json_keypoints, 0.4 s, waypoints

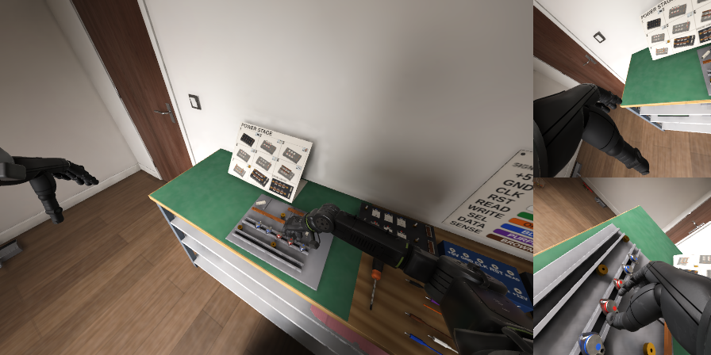R 487 -150 46, 0 0 -100, 61 80 0, 18, tips 13 18 105, 13 61 106, 5 36 62, -8 34 55, -18 33 50. L 425 332 403, 0 0 -100, -100 0 0, 81, tips 13 10 103, 18 -89 104, 3 -90 105, -11 -90 102, -24 -88 86. Base. Camera 137 -10 662, 75 -10 -65, -13 -99 0
{"right": {"points": [487.6, -149.9, 166.2, 476.0, -165.2, 46.2, 498.9, -135.1, 46.1], "thumb": [12.7, 18.3, 104.8], "index": [13.0, 61.0, 105.7], "middle": [5.5, 36.3, 61.9], "ring": [-8.4, 33.7, 55.3], "little": [-18.0, 33.1, 50.4]}, "left": {"points": [425.0, 331.8, 523.1, 374.4, 331.7, 403.3, 475.0, 331.7, 403.0], "thumb": [12.6, 10.4, 103.3], "index": [17.7, -89.0, 104.3], "middle": [3.3, -89.5, 105.3], "ring": [-10.5, -90.1, 102.1], "little": [-23.7, -87.9, 85.7]}, "base": [0.0, 0.0, 0.000]}

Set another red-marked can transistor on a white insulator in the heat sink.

{"right": {"points": [487.6, -150.5, 152.3, 476.2, -165.8, 32.3, 499.1, -135.8, 32.3], "thumb": [12.6, 18.0, 104.8], "index": [13.0, 61.5, 105.9], "middle": [5.5, 36.5, 61.8], "ring": [-8.4, 33.6, 55.2], "little": [-17.8, 33.1, 50.4]}, "left": {"points": [424.9, 331.6, 523.2, 374.4, 331.7, 403.3, 475.0, 331.7, 403.0]}, "base": [0.1, 0.1, 0.000]}
